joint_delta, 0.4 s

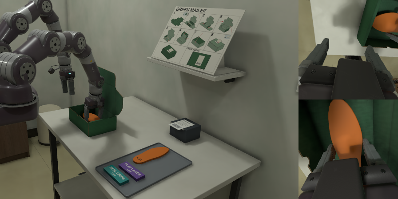R joints -30 63 19 66 18 29 -76, 476 88 44, -1 17 -99, 100 0 -1, 71. L joints 21 43 6 111 23 25 -42, 418 285 145, 1 -17 -99, 0 -99 17, 94. Torso joints 770. Base. Camera -112 -1125 632, 59 74 -33, 79 -61 5

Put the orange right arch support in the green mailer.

R500535503475509484490497 B500500500
